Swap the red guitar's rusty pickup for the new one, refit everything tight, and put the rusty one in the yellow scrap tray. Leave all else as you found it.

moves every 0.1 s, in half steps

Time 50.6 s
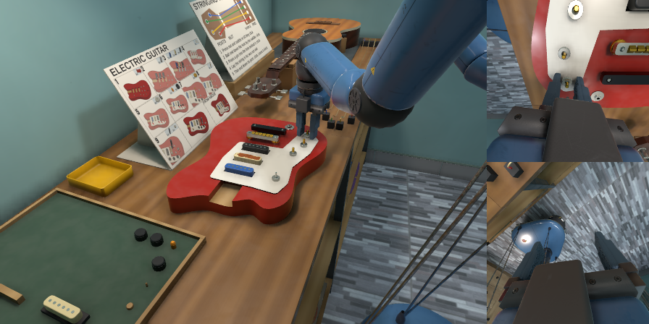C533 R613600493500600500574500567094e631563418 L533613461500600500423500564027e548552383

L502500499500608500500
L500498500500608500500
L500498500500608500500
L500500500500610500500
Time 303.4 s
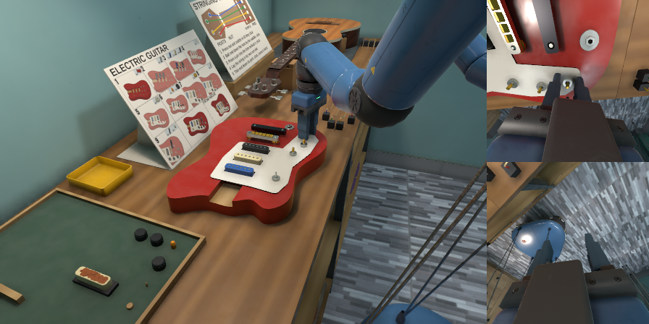C533 R614601493500600500574500567060e632563418 L533613461500600500558500581027e548551383

L500498500500390500500
L500500500500390500500
L502500499500392500500
L500500500500392500500
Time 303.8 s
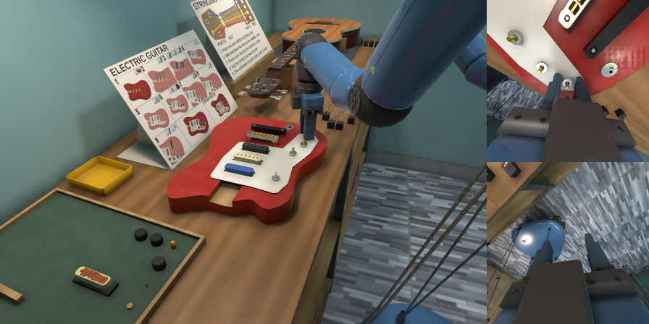C533 R614601493500600500574500567060e632563418 L533613461500600500479500598027e548551383

L500500500500392500500
L500498500500390500500
L500498500500390500500
L500500500500392500500
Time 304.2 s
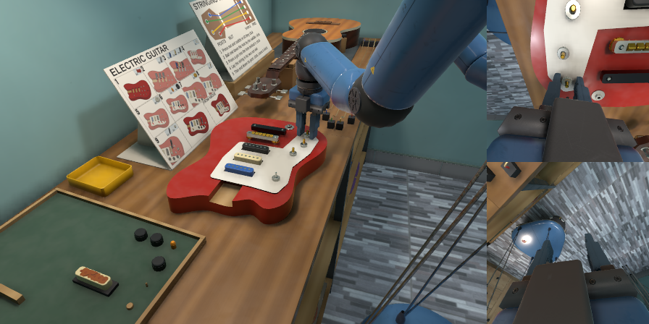C533 R614601493500600500574500567060e632563418 L533613461500600500413500549027e548551383

L501500497500400500500
L501500497500438500500
L500500500500478500500
hold
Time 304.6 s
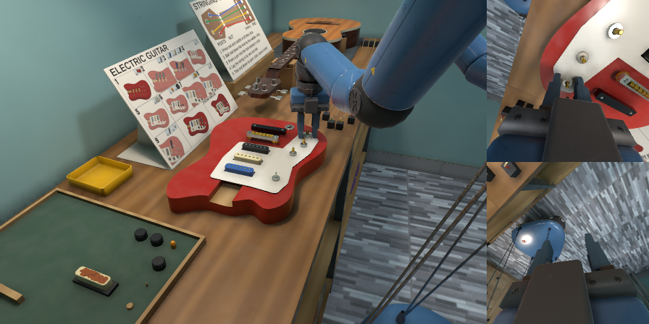C533 R614601493500600500574500567060e632563418 L533613461500600500400500503027e548552383

L500498500500500500473
hold
hold
hold
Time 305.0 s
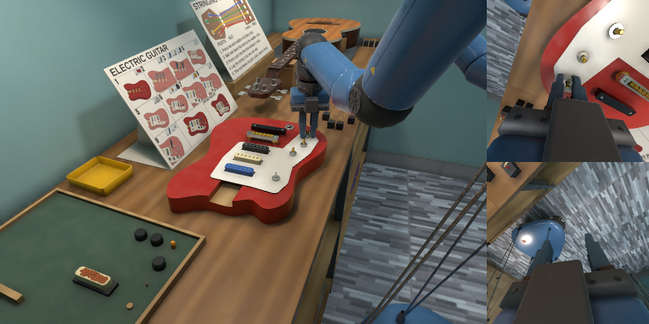C533 R614601493500600500574500567060e632563418 L533613461500600500400500503017e548552383

hold
hold
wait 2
L500500500500548500500
L500500500500594500500
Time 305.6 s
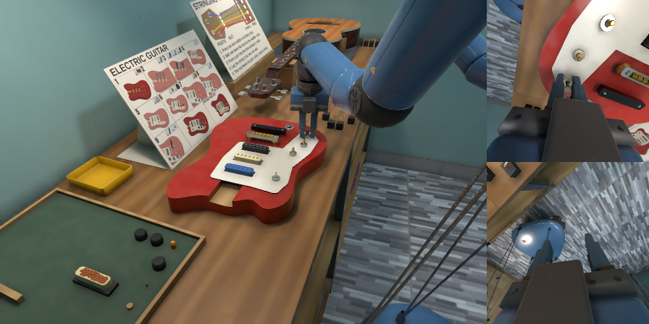C533 R614601493500600500574500567060e632563418 L533613461500600500402500518017e548552383

L500500500500608500500
L500500500500608500500
L498500501500608500500
L498500501500608500500
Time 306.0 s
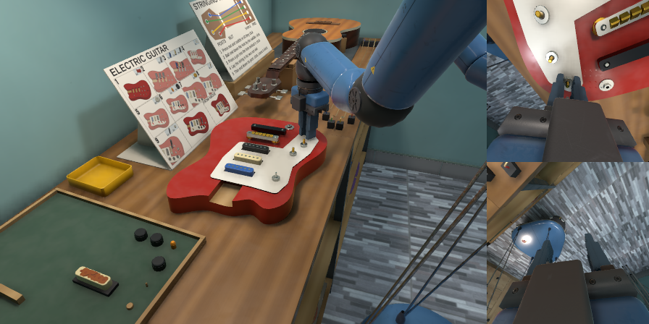C533 R614601493500600500574500567060e632563418 L533613461500600500455500589017e548551383

L498500501500608500500
L498500501500610500500
L498500501502610499500
L498500501502608499500
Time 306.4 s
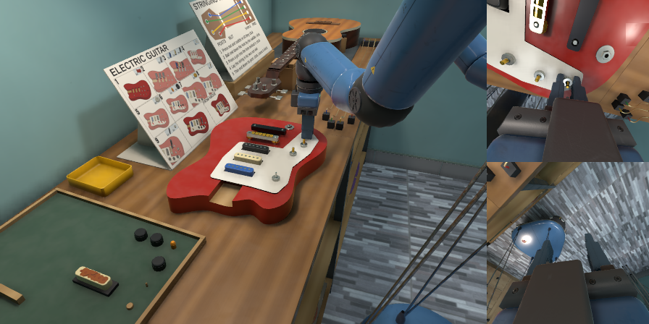C533 R614601493500600500574500567060e632563418 L533613461501600500537500593017e548551383

L498500501501608502500
L498500501501608502500
L498500501500610500500
L498500501500610500500
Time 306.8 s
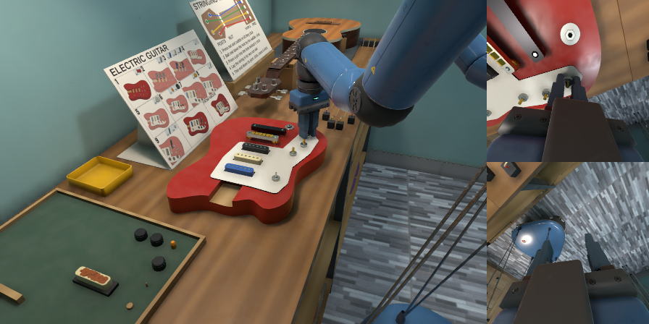C533 R614601493500600500574500567060e632563418 L533613461500600500594500535017e548551383

L498500501500608500500
L498500501502608499500
L500500500502610499500
L500500500500608500500
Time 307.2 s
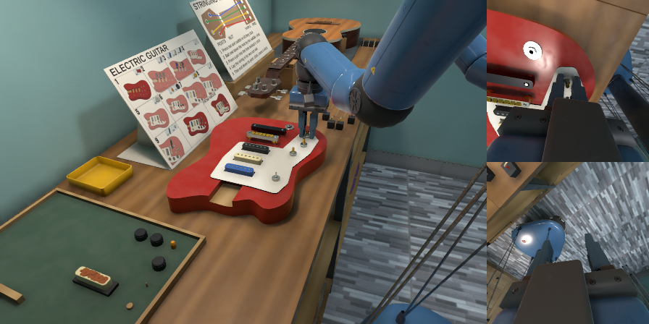C533 R614601493500600500574500567060e632563418 L533613461500600500589500454017e548552383

L500500500501608502500
L500500500501610502500
L500500500500610500500
L500500500500608500500
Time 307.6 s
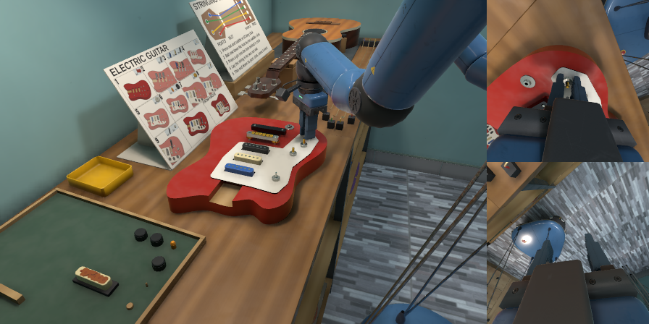C533 R614601493500600500574500567060e632563418 L533613461500600500525500403017e548551383

L500500500500608500500
L500500500500610500500
L500500500500610500500
L500500500500608500500
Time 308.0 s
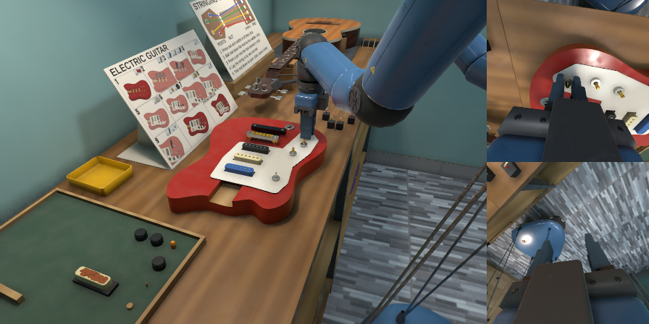C533 R614601493500600500574500567060e632563418 L533613461500600500445500416017e548551383

L500500500500608500500
L500500500500602500514
L500500500500562500510
L500500500500520500500
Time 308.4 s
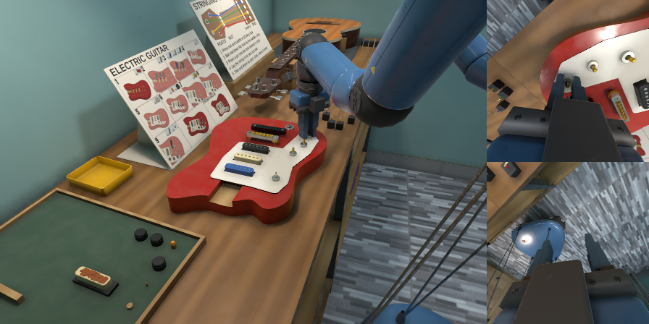C533 R614601493500600500574500567060e632563418 L533613461500600500408500461017e548551383

hold
hold
hold
L500500500500492500500
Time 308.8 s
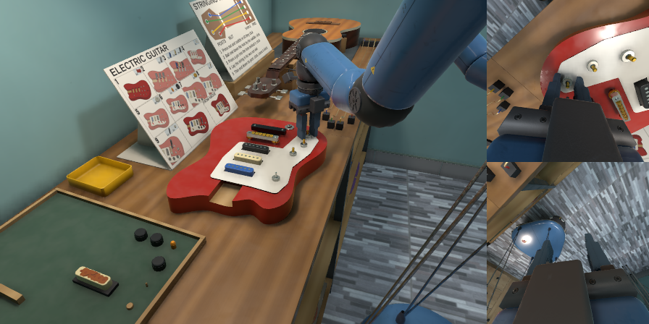C533 R614601493500600500574500567060e632563418 L533613461500600500408500460027e548551383

L499500498500454500500
L499498498500414500500
L500498500500396500500
L500500500500392500500
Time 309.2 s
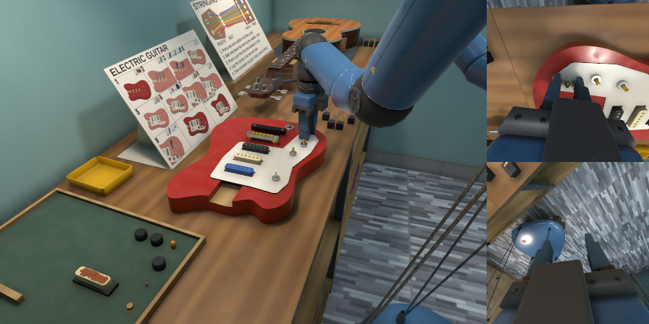C533 R614601493500600500574500567060e632563418 L533613461500600500451500413027e548551383

L500500500500392500500
L500500500500394500500
L500500500500392500500
L500500500500392500500
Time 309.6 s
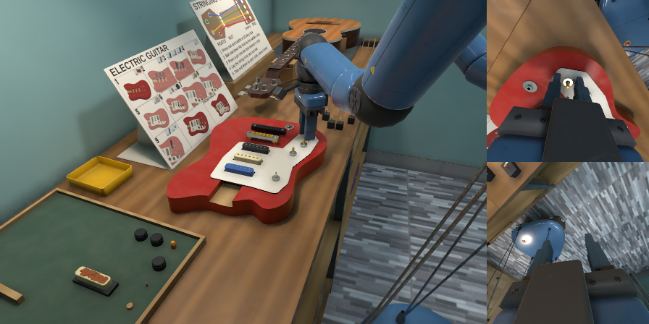C533 R614601493500600500574500567060e632563418 L533613461500600500531500405027e548551383

L500500500500392500500
L500500500500392500500
L502498499500392500500
L502498499500392500500
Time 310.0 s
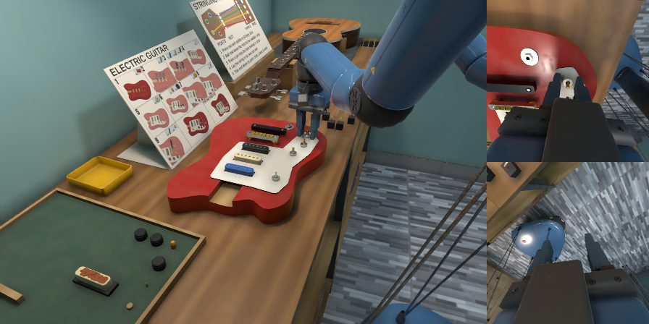C533 R614601493500600500574500567060e632563418 L533613461500600500591500459027e548552383

L499500498500392500500
L499500498500400500500
L500500500500438500500
hold
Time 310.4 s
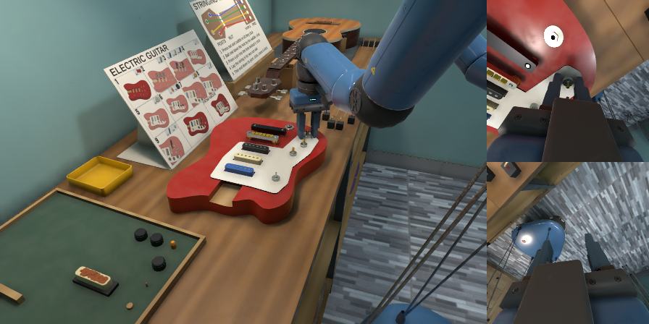C533 R614601493500600500574500567060e632563418 L533613461500600500599500516027e548552383

hold
L500498500500500500473
hold
hold
hold
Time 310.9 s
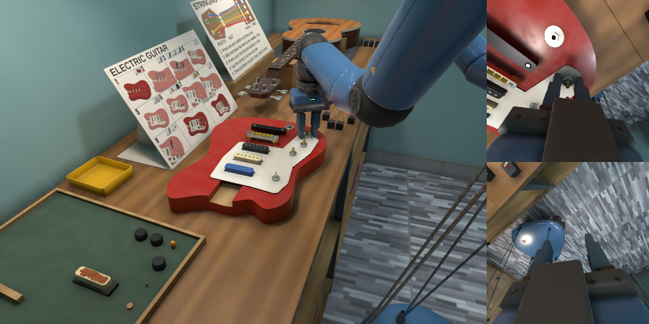C533 R614601493500600500574500567060e632563418 L533613461500600500599500516027e548552383

hold
hold
L499500498500508500500
L499500498500542500500
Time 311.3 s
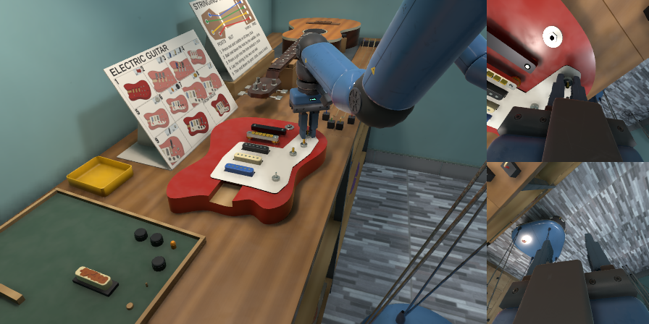C533 R614601493500600500574500567060e632563418 L533613461500600500600500509016e548552383

L499500498500580500500
L499500498500596500500
L499500498500598500500
L499500498500598500500
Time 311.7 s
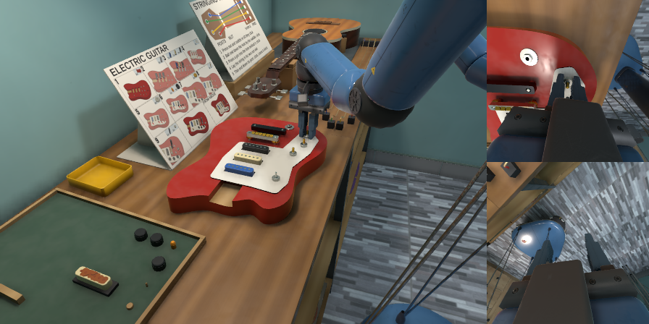C533 R614601493500600500574500567060e632563418 L533613461500600500581500441016e548552383

L500500500500598500500
L498500501500600500500
L497500499500600500500
L497500499501598502500
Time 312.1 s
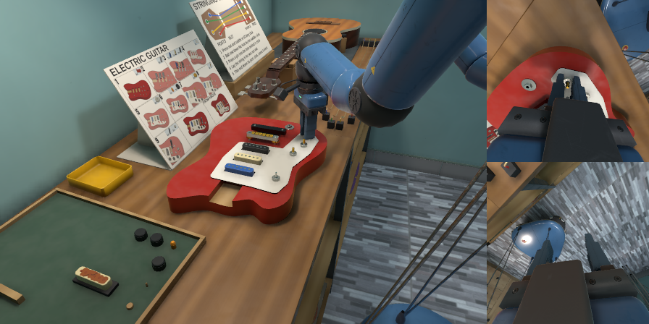C533 R614601493500600500574500567060e632563418 L533613461501600500527500404016e548551383

L498500501501598502500
L500500500500600500500
L500500500500602500500
L500500500500600500500
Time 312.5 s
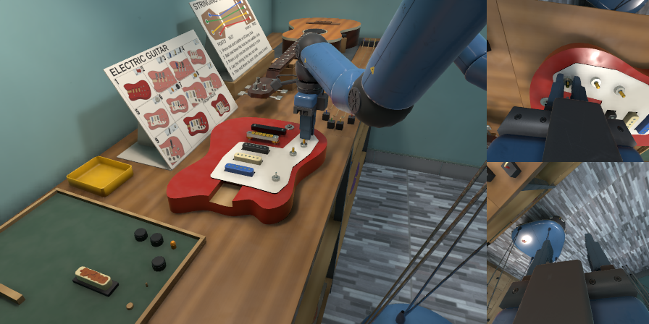C533 R614601493500600500574500567060e632563418 L533613461500600500445500417017e548551383

L502500499500592500500
L501500497500558500500
hold
hold
